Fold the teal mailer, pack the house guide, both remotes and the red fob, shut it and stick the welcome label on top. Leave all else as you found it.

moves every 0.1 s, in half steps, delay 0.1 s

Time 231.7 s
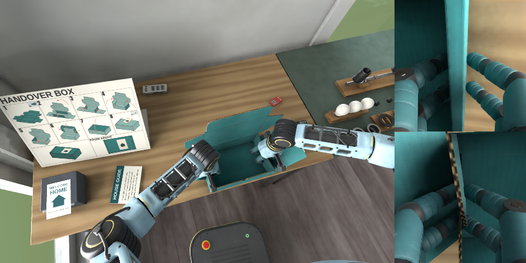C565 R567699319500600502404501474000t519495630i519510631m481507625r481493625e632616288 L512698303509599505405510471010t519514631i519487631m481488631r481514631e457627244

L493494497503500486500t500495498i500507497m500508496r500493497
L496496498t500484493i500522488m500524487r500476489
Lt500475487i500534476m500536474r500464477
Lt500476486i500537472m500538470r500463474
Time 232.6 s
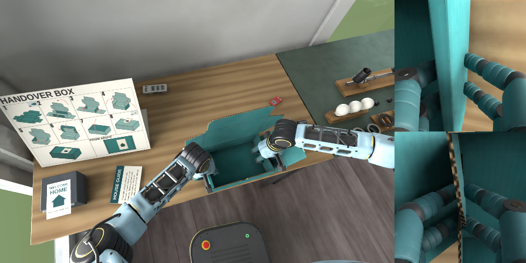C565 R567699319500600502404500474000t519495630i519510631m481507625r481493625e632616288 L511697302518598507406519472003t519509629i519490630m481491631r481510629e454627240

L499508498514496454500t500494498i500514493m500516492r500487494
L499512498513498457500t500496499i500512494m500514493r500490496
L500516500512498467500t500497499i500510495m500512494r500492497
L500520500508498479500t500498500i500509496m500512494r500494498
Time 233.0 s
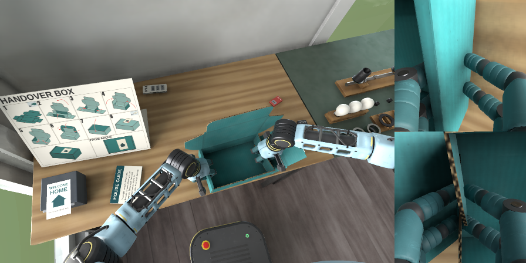C565 R567699319500600502404501474000t519495630i519510631m481507625r481493625e632616288 L511698302539591514413541473005t519510629i519489631m481489632r481510629e450627233

Lt500499501i500509496m500511495r500495499
Lt500500501i500509496r500497500
Li500508497m500511496
hold
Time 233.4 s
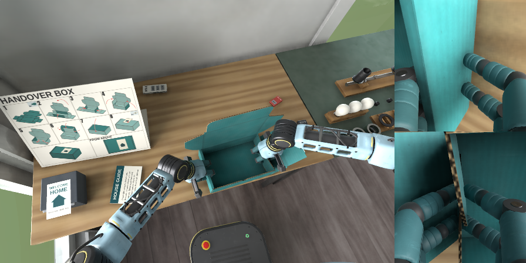C565 R567699319500600502404501474000t519495630i519510631m481507625r481493625e632616288 L511699302546587517417549474007t519510629i519487631m481487632r481508628e449627231

Lm500510496
Li500506498m500508497r500499500
L500516500i500502499m500503499
L497516499t500501500i500499500m500499500r500501500
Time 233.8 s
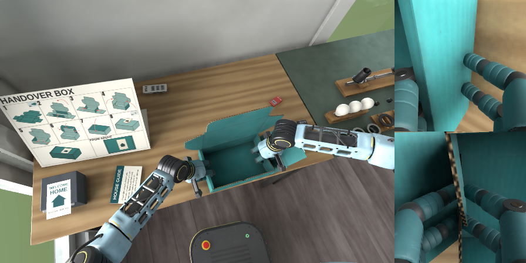C565 R567699319500600502404501474000t519495630i519510631m481507625r481493625e632616288 L511699302547587517417550474007t519510629i519487631m481486632r481508628e449627230

L496516498501500497500t500503500i500497500m500498500r500503500
L498514497500500496500t500503500m500499500
L498516497
L498518497
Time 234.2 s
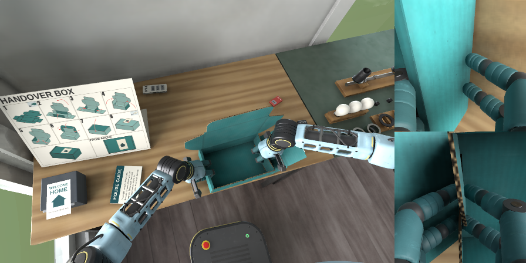C565 R568699319500600502404500474000t519495630i519510631m481507625r481493625e632616288 L511700302548586518418551474014t519513629i519483631m481482632r481511628e449627230

L498520497i500502499m500503499
L498522497t500499500i500503499m500504499
L498522497i500504499m500505499
L498522497i500505499m500506499
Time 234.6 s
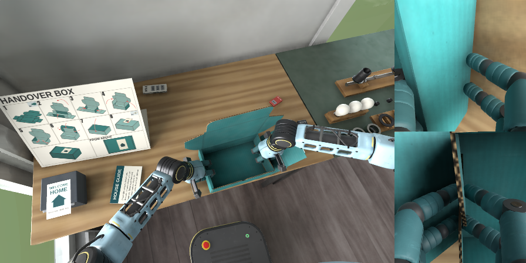C565 R568699319500600502404500474000t519495630i519510631m481507625r481493625e632616288 L511701302549585518419552474016t519513629i519481631m481479632r481512628e449627230

Lm500507499r500500501
Li500506500m500508499
Li500506500m500508499
Li500507500m500509499
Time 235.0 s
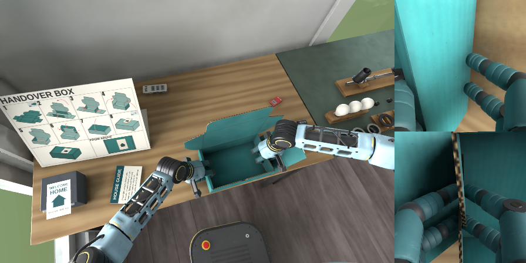C565 R568699319500600502404500474000t519495630i519510631m481507625r481493625e632616288 L511701302549585518418552474016t519513629i519481631m481480632r481512628e449628230

Lm500509499
Li500507499
Li500507499m500508499
Lm500508499
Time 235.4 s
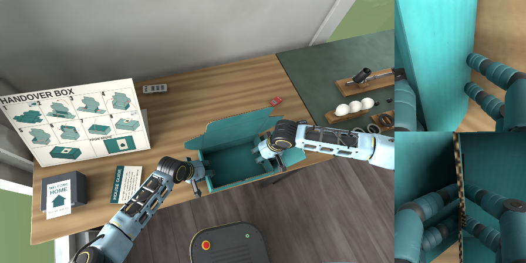C565 R568699319500600502404500474000t519495630i519510631m481507625r481493625e632616288 L511701302548586518418551474015t519514629i519483632m481482632r481512629e449628230

R500508500t500503499i500497499m500491496r500510495 L497518495t500507500i500498499m500499499r500508500
R500504500t500501500i500499500m500497499r500503499 L497504495t500523502i500483500m500484500r500525502
R500498500t500499500i500501500m500501500r500499500 L498482497497502507500t500535500i500472499m500473499r500538500
R500490500t500496500i500503500m500503500r500497500 L503444498487502529500t500529500i500472498m500473498r500525501
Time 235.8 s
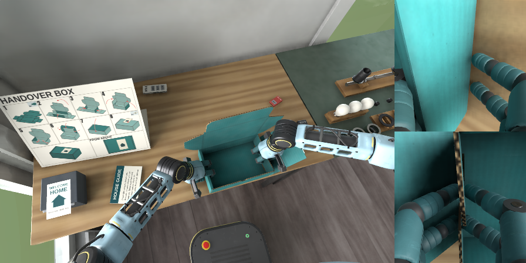C565 R568699319500600502404500474000t519495630i519511631m481507625r481493625e632616288 L511701302548586518418551474025t519519630i519478631m481478632r481520630e449628230

R500480500t500493500i500506500m500506501r500494501 L508412498480502555500t500527499i500484499m500485498r500522500
R500468500t500476500i500519499m500525504r500476504 L515386502473500575500t500513499i500495500m500495499r500508500
R501460502500498500500t500469501i500529500m500537506r500464505 L525378506475500581500t500498501i500501500m500501500r500500501
R504456502t500461501i500536500m500544505r500456505 L555404518480500564500t500493502i500502501r500497501
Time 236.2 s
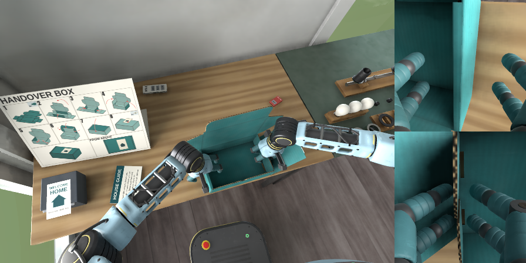C565 R567695319500600501404501474027t519479631i519522631m481521628r481480628e633615289 L511688302524597507408525471081t519552629i519455631m481455630r481547630e450625237

R502456503498496501500t500462500i500539500m500536503r500465503 L584444526488500542500t500492501
R500458504t499475500m500525500r500474500 L592500528r500498500
R500458504t499485499 L584546521t500498500i500501500
R501456506499496498500 L557586512
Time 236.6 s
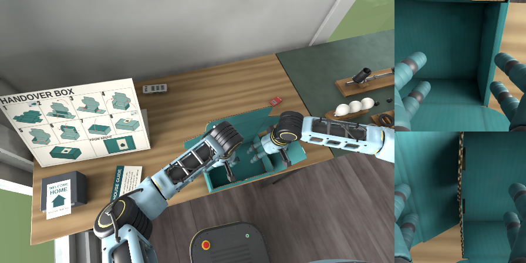C565 R568689320500600501404500472109t519438632i519562632m481562632r481438632e635613289 L523681306501600500405501470071t519543631i519456631m481456631r481544631e464624254

R506452506498496501500m500502499 L532608506
R522450512498496504500 L514606501
R541454517497498507500 L504590500
R566462523496498509500 L501572497
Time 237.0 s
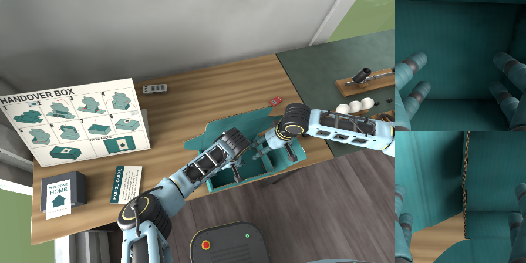C565 R570681322499600500405499470112t518434631i519566631m481566631r481434631e637610290 L529696308500600499405499470069t519543631i519457631m481456631r481543631e474628256

R581468525496498512500 L499556498
R592474528494500513500 L498536497
R594476527494500513500 L498522497
R592480531494500513500
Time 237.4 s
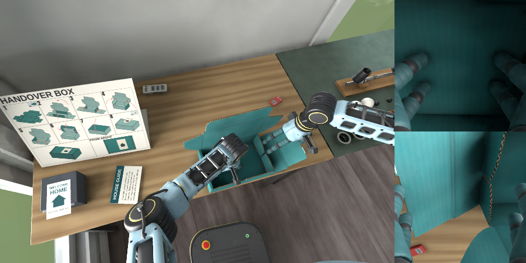C565 R580676325493600498405493469112t518434631i519566631m481566631r481434631e647605286 L529703308500600500405500470069t519543631i519458631m481457631r481544631e477629255

R584480530496500512500 Lm500500501
R575482527497500511500 Li500498501r500498501
R559484520498500508500 Lm500499501
R538490512 Li500497501r500497501
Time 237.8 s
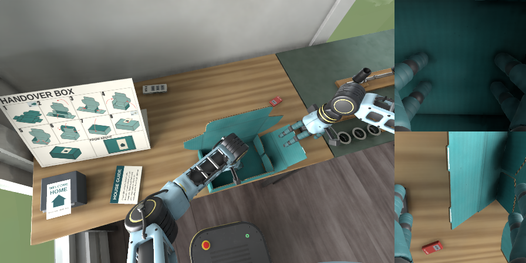C565 R594673329486599495406485470112t518434631i519566631m481566631r481434631e656601281 L529703308500600500405500470069t519544631i519459631m481458631r481545631e477629255

R519496507 Lt500498501
Lr500496501
Li500496501
R498500501
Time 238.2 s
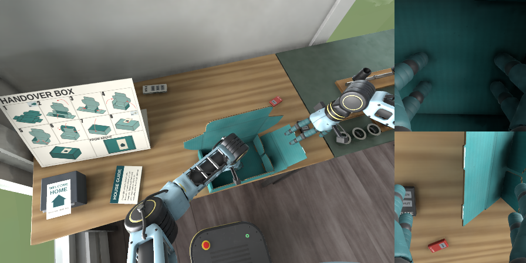C565 R599672331484599495406483470112t518434631i519566631m481566631r481434631e658600279 L529703308500600500405500470069t519544631i519458631m481458631r481544631e477629255

hold
R518504506499500503500 Lt499498501i500496501m500499501r500496501
R548512513499500506500
R584522521496500509500e522488479 Li500495501
R610534526496502512500e525488475 Li500495500m500499500r500496500
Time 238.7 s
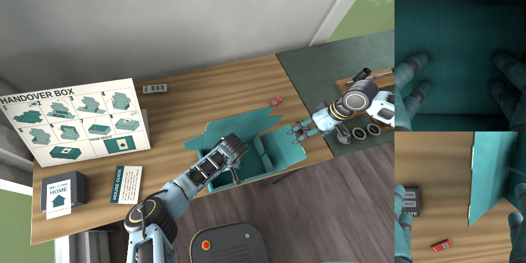C565 R603673332482598494407481470112t518434631i519566631m481566631r481434631e659599278 L529703308500600500405500470069t519543631i519458631m481457632r481544631e477629255

R603554526496502512500e512500485
R573578519497502514500 Lr500495500
R534594510496500512500
R509598504497500511500 L496524498500500500500
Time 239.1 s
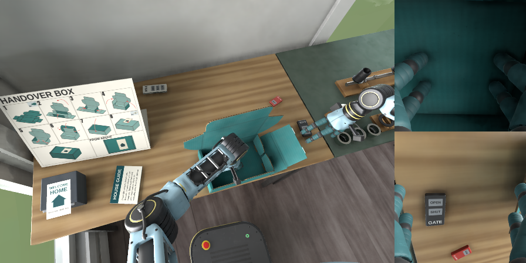C565 R618682335475596491408473471112t518434631i519566631m481566631r481434631e661599276 L529703308500600500405500470069t518543631i519458631m481457631r481543631e477629255

R499580498 Li500494500
R496550498 Lt500498500m500499500
hold
hold
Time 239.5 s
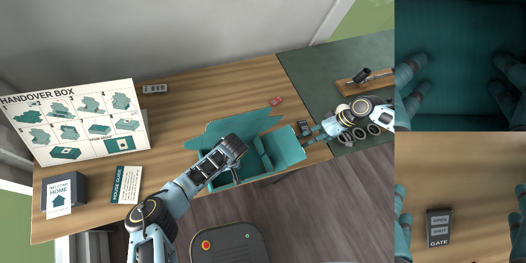C565 R618693335471595490409469471112t518434631i519566631m481566631r481434631e657605277 L529703308500600500405500470069t518543631i519458631m481457631r481543631e477629255

R498502501500500500500 Li500494500r500497500
hold
hold
L498522497
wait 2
R483502499501500497500t500507500i500493500m500492500r500507500
R468504494501500494500t500512500i500488500m500488500r500512500
